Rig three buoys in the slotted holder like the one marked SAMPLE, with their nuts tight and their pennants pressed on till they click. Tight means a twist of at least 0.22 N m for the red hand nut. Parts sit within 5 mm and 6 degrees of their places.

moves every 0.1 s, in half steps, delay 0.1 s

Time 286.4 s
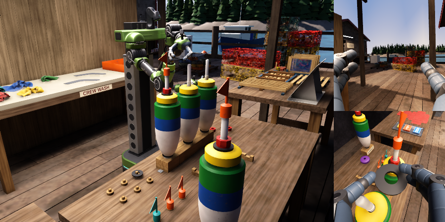C519 R521542577480552417402487516042t500470645i512524645m488534647e499590651 L566622836522462590598512482108t500563645i512438647m488438646e470635843

R569522530506492508500
R537520519505496507500
R515510510
hold
hold
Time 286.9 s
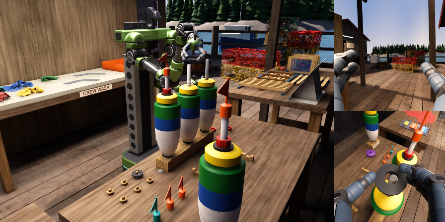C519 R533545582480554418402482511042t500470645i512524645m488534647e504590655 L566622836522462590598512482108t500563645i512438647m488438646e470635843

hold
hold
R497498500
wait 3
R490506494501500498500
R482514487503500497500
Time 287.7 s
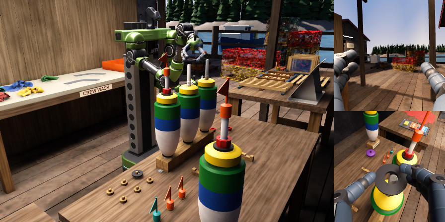C519 R533545581480554418402482511042t500470645i512524645m488534647e503590655 L566622836522462590598512482108t500563645i512438647m488438646e470635843

R482518487
R491518495
R496514502
R499514504
R497522503
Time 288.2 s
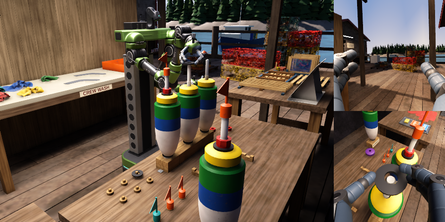C519 R530549579481556419402483511042t500470645i512524645m488534647e501594654 L566622836522462590598512482108t500563645i512438647m488438646e470635843

R499536502
R499556502
R499574502
R497586503
R497590503
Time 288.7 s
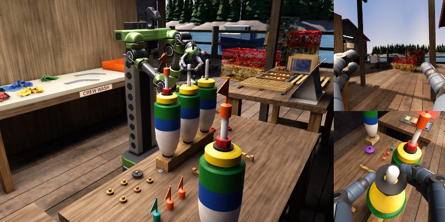C519 R530561579481556419402483511042t500470645i512524645m488534647e497605658 L566622836522462590598512482108t500563645i512438647m488438646e470635843

R497580503
R499562502t500506499i500499500m500489498
Rt500502500i500499500m500496500
R500510503500498500500t500499500i500501500m500501500
R499496504t500498500i500503500m500502500
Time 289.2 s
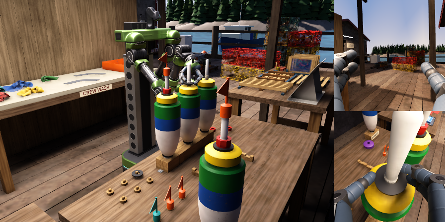C519 R530575579481555419402483511043t500469646i512523645m488535647e494614663 L566622836522462590598512482108t500563645i512438647m488438646e470635843

R497494503t500497500i500505500m500503500
Rt500496500i500505500m500504500
R499496502t500492500i500512501m500507500
Ri500511501m500504500
Ri500509501m500500499
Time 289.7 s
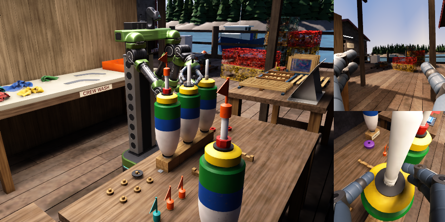C519 R530575580482556419402483510057t500463646i512532646m488540647e494613662 L566622836522462590598512482108t500563645i512438647m488438646e470635843

Ri500505500
R500494506
R503480527
R505464552
R489460565497500497500
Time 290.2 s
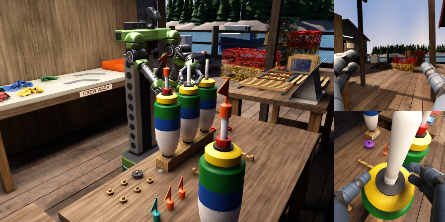C519 R531573582482556419402483510063t500459646i512539646m488539646e496613663 L566622836522462590598512482108t500563645i512438647m488438646e470635843

R461466564494498495500t500497500i500503500m500503500
R417486547491498492500
R380502531488498490500
R360526509488498492500
R360546487491500495500
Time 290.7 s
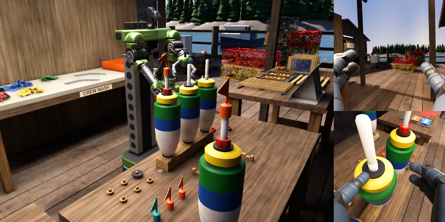C519 R516569593486551415401489509068t500457646i512542646m488541646e486621664 L566622836522462590598512482108t500563645i512438647m488438646e470635843

R377572468496500499500
R396592452500502503500
R415608442502502507500
R426614436503502508500
R432618435
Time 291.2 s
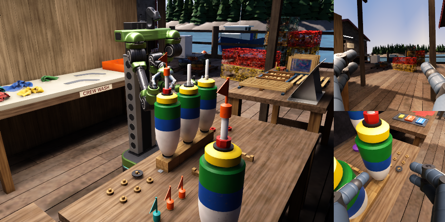C519 R491588583485549414401488510068t500457646i512542646m488542646e465636671 L566622836522462590598512482108t500563645i512438647m488438646e470635843

R434618435503500505500
R437620435503500505500
R438620434503500505500
R440622435503500505500
R441622433
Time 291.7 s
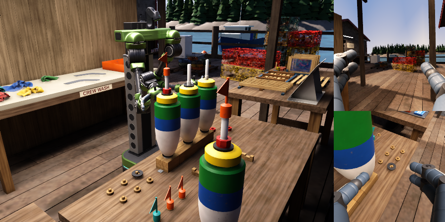C519 R476615568483551416402483510068t500457646i512542646m488542646e454643679 L566622836522462590598512482108t500563645i512438647m488438646e470635843

R444620430502500504500
R449620427
R459616419502500501500
R470612413501500498500
R485602413
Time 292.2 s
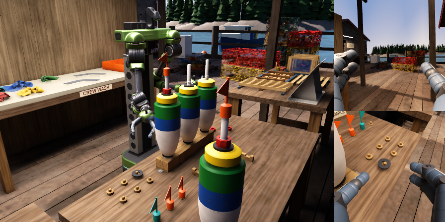C519 R465643550482552417402481509068t500457646i512542646m488542646e449642677 L566622836522462590598512482108t500563645i512438647m488438646e470635843

R501588416501500496500
R512566431
R516546448498502496500
R515524471
R508506488
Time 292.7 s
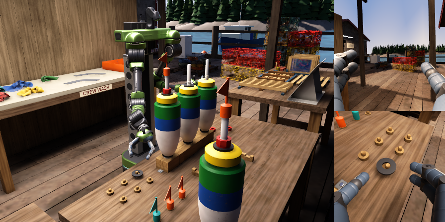C519 R465661534482553417402483510068t500457646i512542646m488542646e450636667 L566622836522462590598512482108t500563645i512438647m488438646e470635843

hold
hold
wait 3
R502496501
R503494503
hold
